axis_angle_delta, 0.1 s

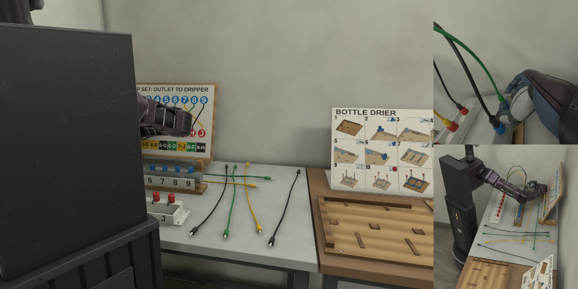R 441 -277 112, -35 82 -45, 92 39 1, 12, tips 14 22 91, 15 56 91, 6 36 62, -8 34 55, -18 33 50. Base. Camera -594 138 420, 68 -69 -27, -71 -70 -1

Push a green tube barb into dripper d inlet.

position: -1.1 -2.2 2.1; rotation: -0.96 -0.29 0.00 8.6; gripper: 1.1; thumb: 0.1 0.1 0.0; index: 0.0 0.0 0.0; middle: 0.0 0.0 0.0; ring: 0.0 0.0 0.0; little: 0.0 0.0 0.0
base: 0.0 0.0 0.0
